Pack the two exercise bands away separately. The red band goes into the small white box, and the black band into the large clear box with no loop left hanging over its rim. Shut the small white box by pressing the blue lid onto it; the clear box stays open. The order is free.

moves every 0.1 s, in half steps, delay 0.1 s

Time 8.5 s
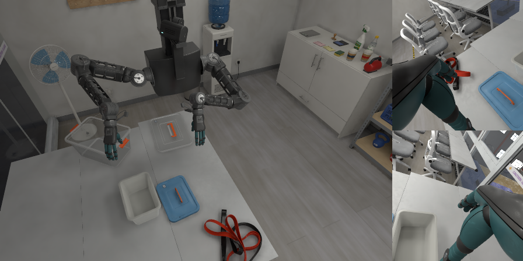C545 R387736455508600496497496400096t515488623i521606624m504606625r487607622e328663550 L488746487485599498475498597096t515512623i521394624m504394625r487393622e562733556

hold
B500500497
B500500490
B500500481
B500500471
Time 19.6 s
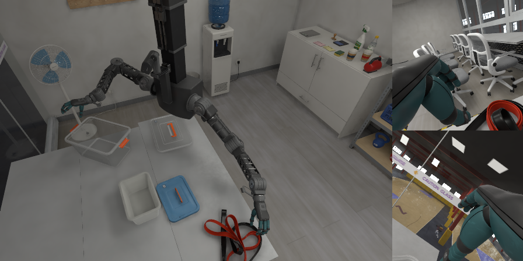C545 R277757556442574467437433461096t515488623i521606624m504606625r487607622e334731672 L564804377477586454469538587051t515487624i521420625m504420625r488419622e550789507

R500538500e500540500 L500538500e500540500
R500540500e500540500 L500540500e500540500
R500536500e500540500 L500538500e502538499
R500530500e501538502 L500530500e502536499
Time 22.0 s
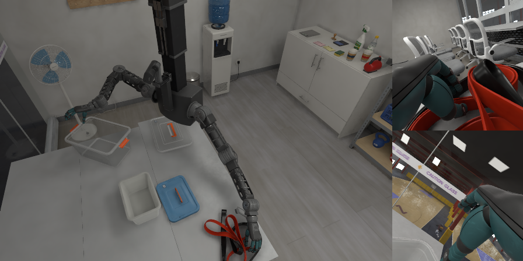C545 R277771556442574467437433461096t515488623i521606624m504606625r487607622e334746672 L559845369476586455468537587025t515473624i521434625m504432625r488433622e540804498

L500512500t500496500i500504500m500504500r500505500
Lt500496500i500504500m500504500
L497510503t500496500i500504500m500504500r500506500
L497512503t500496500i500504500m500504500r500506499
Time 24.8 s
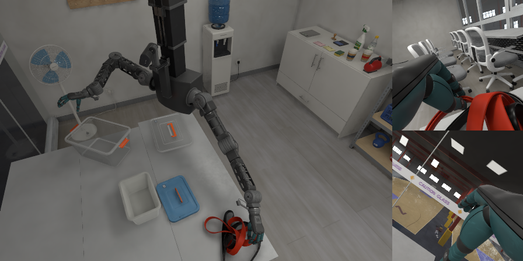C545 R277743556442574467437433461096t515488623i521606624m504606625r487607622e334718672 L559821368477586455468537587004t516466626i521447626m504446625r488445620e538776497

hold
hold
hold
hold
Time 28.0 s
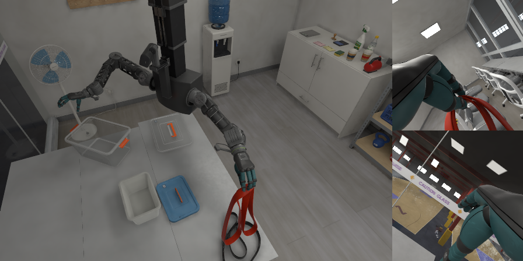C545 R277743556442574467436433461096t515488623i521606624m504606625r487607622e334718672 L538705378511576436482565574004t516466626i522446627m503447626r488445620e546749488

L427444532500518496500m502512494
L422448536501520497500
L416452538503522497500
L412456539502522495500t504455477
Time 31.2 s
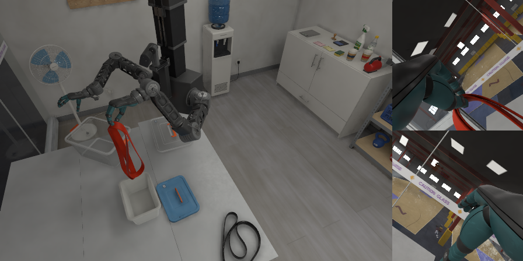C545 R277743556442574467437433461096t515488623i521606624m504606625r487607622e334718672 L401670437462577449573559534002t520465626i522445627m504449625r488445620e482725475

L500498500
L500498500499502498500
hold
L500498500500500500500
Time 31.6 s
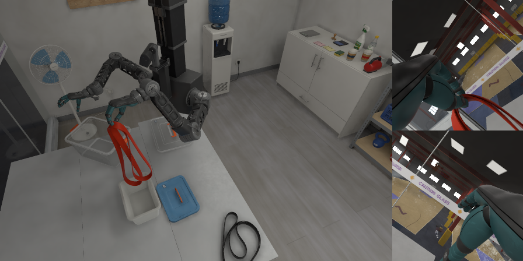C545 R277743556442574467437433461096t515488623i521606624m504606625r487607622e334718672 L401670437462577449573559534002t520465626i522445627m504449625r488445620e482725475

hold
hold
hold
hold
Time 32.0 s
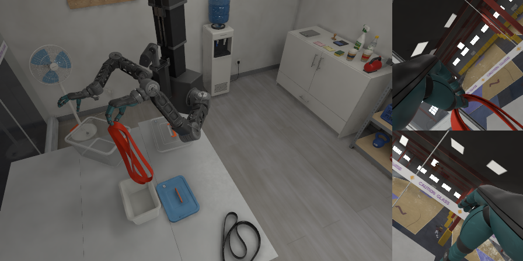C545 R277743556442574467437433461096t515488623i521606624m504606625r487607622e334718672 L401670437461577449573559534002t519465626i522445627m504449625r488445620e482725475

hold
hold
hold
hold
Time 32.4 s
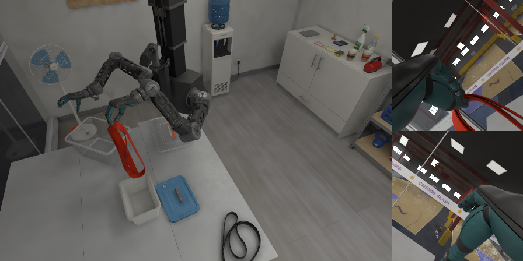C545 R277743556442574467437433461096t515488623i521606624m504606625r487607622e334718672 L401670437461577449573559534002t519465626i522445627m504449625r488445620e482725475

hold
hold
hold
hold
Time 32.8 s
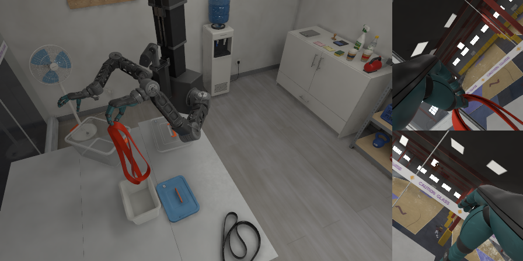C545 R277743556442574467437433461096t515488623i521606624m504606625r487607622e334718672 L401670437461577449573559534002t519465626i522445627m504449625r488445620e482725475

hold
hold
hold
hold
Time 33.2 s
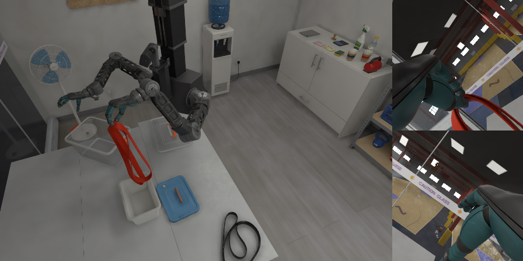C545 R277743556442574467437433461096t515488623i521606624m504606625r487607622e334718672 L401670437461577449573559534002t519465626i522445627m504449625r488445620e482725475

hold
hold
hold
hold
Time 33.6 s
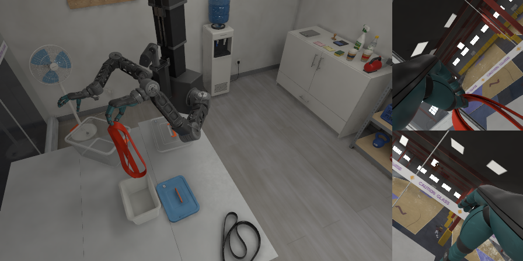C545 R277743556442574467437433461096t515488623i521606624m504606625r487607622e334718672 L401670437461577449573559534002t519465626i522445627m504449625r488445620e482725475

hold
hold
hold
hold
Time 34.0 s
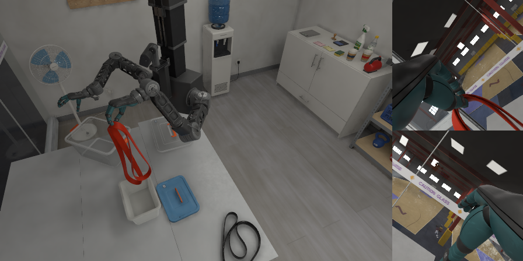C545 R277743556442574467437433461096t515488623i521606624m504606625r487607622e334718672 L401670437461577449573559534002t519465626i522445627m504449625r488445620e482725475

hold
hold
hold
hold
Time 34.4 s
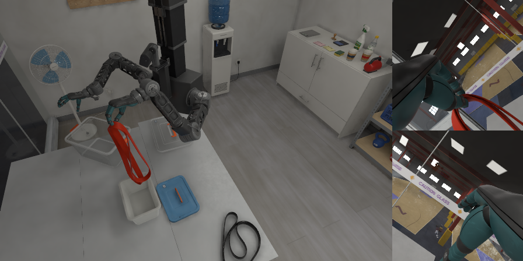C545 R277743556442574467437433461096t515488623i521606624m504606625r487607622e334718672 L401670437461577449573559534002t519465626i522445627m504449625r488445620e482725475

hold
L481520497
L462540492
L454554488
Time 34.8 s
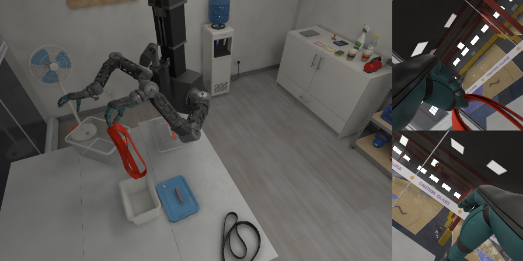C545 R277743556442574467436433461096t515488623i521606624m504606625r487607622e334718672 L397674436461577449573559534002t519465626i522445627m504449625r488445620e481728475

L459556489
L468566491
L478574494
L488584496
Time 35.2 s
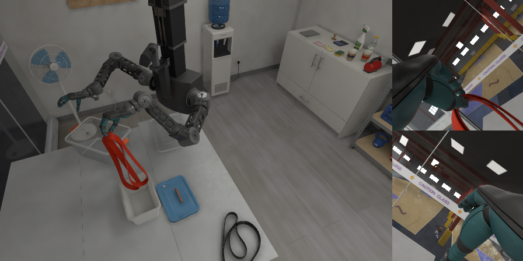C545 R277743556442574467436433461096t515488623i521606624m504606625r487607622e334718672 L390688434461577449573559534002t519465626i522445627m504449625r488445620e480737475

L493590499e530564501
L497594499501500497500e531560503
L499594498503502497500e533560506
L504592499503502497500e533558508
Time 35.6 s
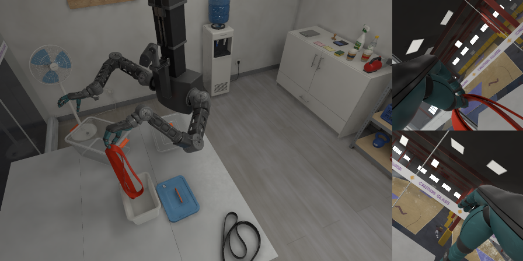C545 R277743556442574467436433461096t515488623i521606624m504606625r487607622e334718672 L390706434462577449573559534002t519465626i522445627m504449625r488445620e485748475

L508592499505502496500e539556510
L509592501507502495500
L511592500507502495500
L511592500504502494500
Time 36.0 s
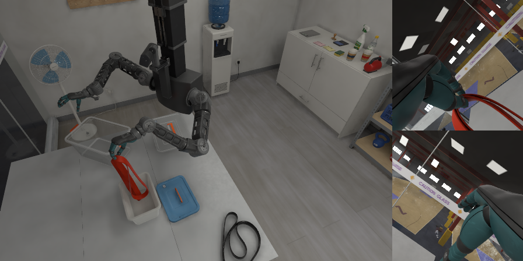C545 R277743556442574467436433461096t515488623i521606624m504606625r487607622e334718672 L391726434463579452575556535002t519465626i522445627m504450625r488445620e493760478

L513594499504502494500
L513594499506502493500
L511594500507502495500
L511592500505502496500
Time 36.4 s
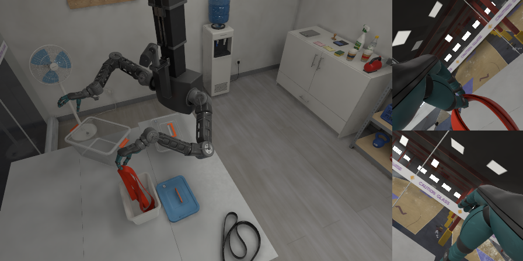C545 R277743556442574467436433461096t515488623i521606624m504606625r487607622e334718672 L394746434465582455578552536002t519465626i522446627m504450625r488445620e501770481

L511586500505500496500
L507554501
L503518501501500497500
hold
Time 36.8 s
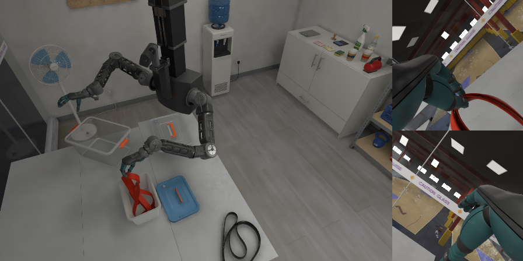C545 R277743556442574467436433461096t515488623i521606624m504606625r487607622e334718672 L396761435467584457578550537002t519465626i522446627m504450625r488445620e506777486

L499498498
L500500500
L498510501503502497500
L493542503509502490500
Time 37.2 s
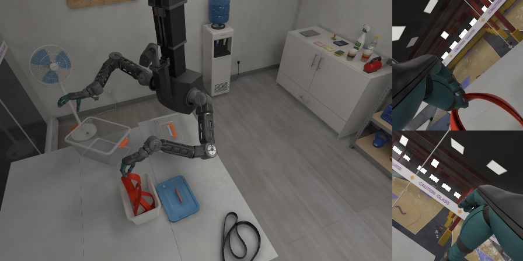C545 R277743556442574467437433461096t515488623i521606624m504606625r487607622e334718672 L396761435467584457579550536002t519465626i522446627m504450625r488445620e506776486

L486572503513502484500
L484588504514502481500
L484588502514502481500
L483586500514502481500
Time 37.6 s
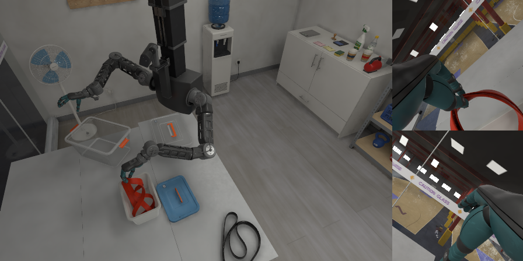C545 R277743556441574467437433461096t515488623i521606624m504606625r487607622e334718672 L393776436476591465584537539002t520465626i522446627m504450625r488445620e504778486

L484586498514502481500
L488584496516502481500
L494584496516502481500
L499584498514500481500
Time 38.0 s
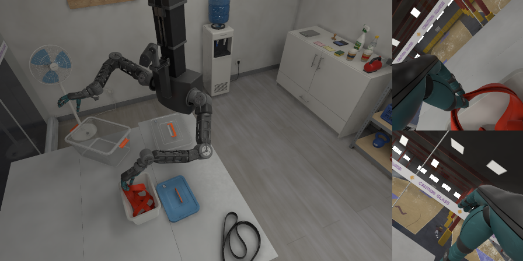C545 R277743556441574467437433461096t515488623i521606624m504606625r487607622e334718672 L391795435488596475589521541001t520465626i521446627m504450625r488445620e499780488

L504584500514500481500i497526488
L507580501513502484500
L511578500508502488500
L513576501
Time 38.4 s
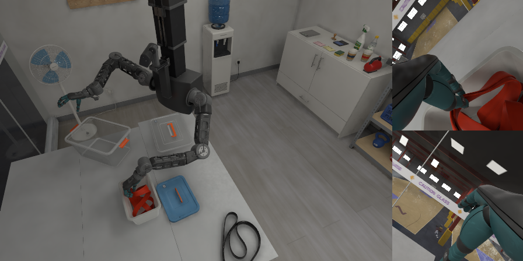C545 R277743556441574467437433462096t515488623i521606624m504606625r487607622e334718672 L392813436500599485591507542001t520465626i522447627m504451625r488445620e495781489

L516572502e515516511
L519572503t501454477e518516512
L518570501e514516514
L516566502
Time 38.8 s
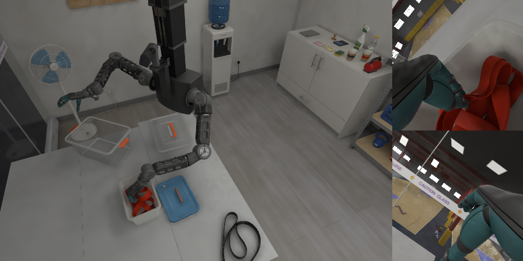C545 R277743556442574467437433462096t515488623i521606624m504606625r487607622e334718672 L395828436501599485591505541002t520465627i522447627m504450625r488445620e498785491

L512558504
L510548503
L508536503
L503520503
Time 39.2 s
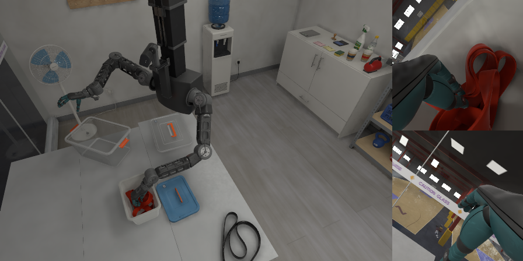C545 R277743556442574467437433462096t515488623i521606624m504606625r487607622e334718672 L398839436501599485591505541002t520465627i522447627m504450625r488445620e499788494

hold
hold
L501500502
L501498502t500460482i497522490m501507496r500500501
L503496501t497482493i499505497m500495499r499493502
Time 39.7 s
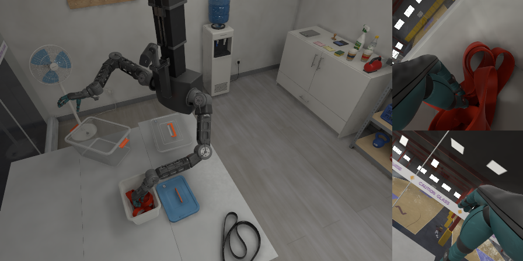C545 R277743556442574467437433462096t515488623i521606624m504606625r487607622e334718672 L398841436501599485591505541002t520465627i522447627m504450625r488445620e499788495

L503494503t496493497i499500498m500496500r499499502
L506496504t495509498i499487499m500488500r500489501
L505496502t495502498i499493499m500493501r500501500
L505496502t495512497i499484498m501482500r500491500
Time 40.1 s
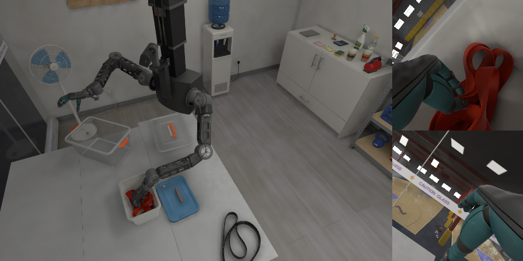C545 R277743556442574467437433461096t515488623i521606624m504606625r487607622e334718672 L399840437501599485591505541012t517468625i521440625m504442625r488438622e500788495

L503492503t498505499i500492499m500489500r500497500
L503490501t500514500i500482499m501479499r500484500
L503486501t501506501i500488500m500494501r500489500
L500478500t501516500i500478498m500483500r500477499
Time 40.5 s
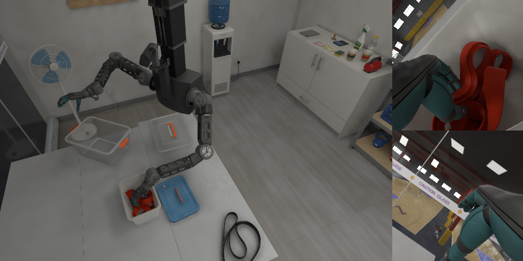C545 R277743556442574467437433461096t515488623i521606624m504606625r487607622e334718672 L400838437501599485591505542040t514479624i521424624m504423624r488429622e502788495

L499474498t501506500i500487499m500493500r500486499
L499472498t500514500i500481498m500488500r501478498
L499470498t500505500i500490500m500499500r500488499
L497458499t500509500i500488499m500496500r500495500
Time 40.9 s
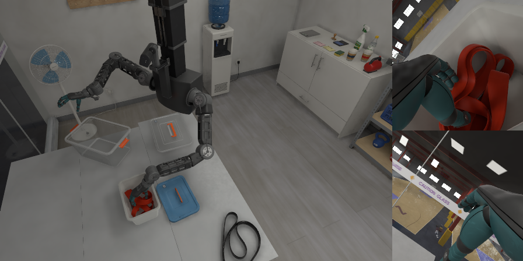C545 R277743556442574467437433461096t515488623i521606624m504606625r487607622e334718672 L400833438501599485591505541068t515491624i521407623m504410625r488407620e503787494

L497448499i500492500m500498500r500503501
L497432499
L500422500t500503500i500504502m500498500
L500416500i500509502
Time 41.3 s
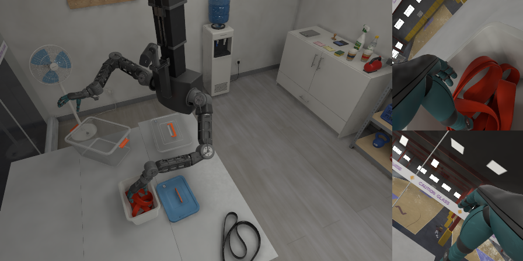C545 R277743556442574467437433461096t515488623i521606624m504606625r487607622e334718672 L400820437501599485591505541080t515497624i521397623m504408625r488407621e503784491

L500416500t500502500m500499500r500499500
L500416500
L500422500
L500450500
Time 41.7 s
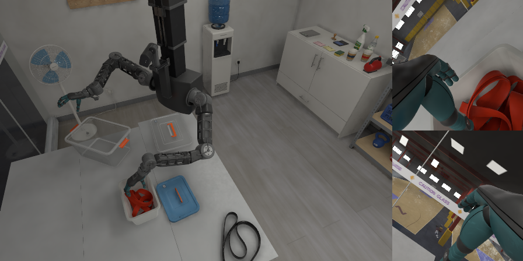C545 R277743556442574467437433461096t515488623i521606624m504606625r487607622e334718672 L400802437501599485591505541078t515500624i521406625m504407625r488406621e502779487

hold
hold
hold
B500500501
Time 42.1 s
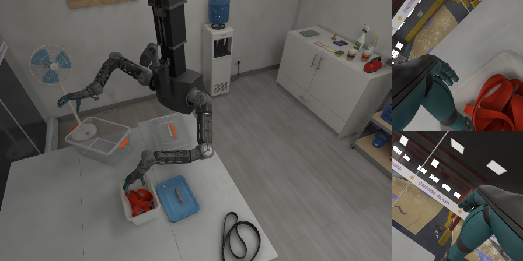C545 R277743556442574467437433461096t515488623i521606624m504606625r487607622e334718672 L400798437501599485591505542078t515500624i521406625m504407625r488406621e501777486

B500500511
B500500528
B500500546
B500500556
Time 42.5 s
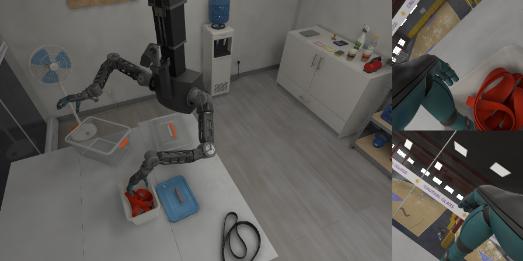C545 R280743546443574464439433458096t515488623i521606624m504606625r487607622e331718668 L408798435502599485589505546078t515500624i521406625m504407625r488406621e505777488

B500500558
B500500551
B500500537
B500500517
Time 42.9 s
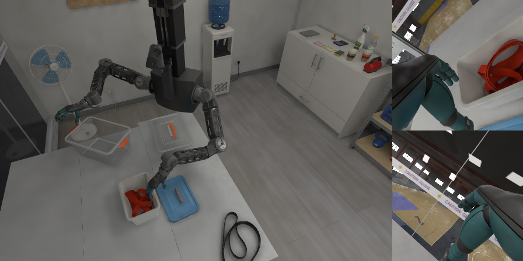C545 R290743519450574456446433449096t515488623i521606624m504606625r487607622e321718646 L435798429504599486580505560078t515500624i521406625m504407625r488406621e523777497

hold
hold
hold
hold
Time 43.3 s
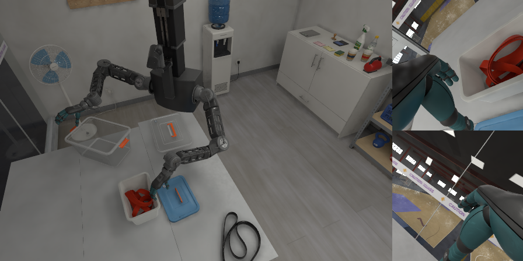C545 R291743517450574455447433448096t515488623i521606624m504606625r487607622e320718642 L437798429505599486579505561078t515500624i521406625m504407625r488406621e525777499

L534522525499506513500t500495500i500507500m500505500r500506500
L564542552497512525500t500488500i500514500m500512500r500513500
L584554565499516529500t500488500i500514500m500512500r500513500
L581552562499516530500t500489500i500513500m500512500r500513500
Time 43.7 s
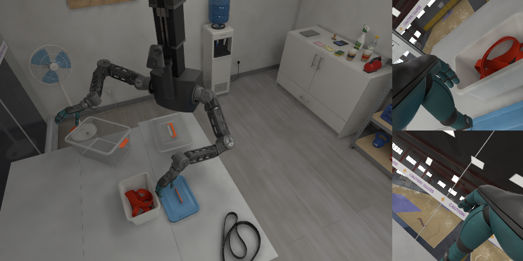C545 R291743517451574455447433448096t515488623i521606624m504606625r487607622e320718643 L446804436493599484581515556062t515492624i521416625m504415625r488415621e536781506

L578550559499516530500t500490500i500512500m500512500r500512500
L578550561499518530500t500490500i500505500m500510500r500506500
L578552561501520530500t500492500i500504500m500505500r500504500
L574548554500518528500t500497500i500502500m500502500r500503500
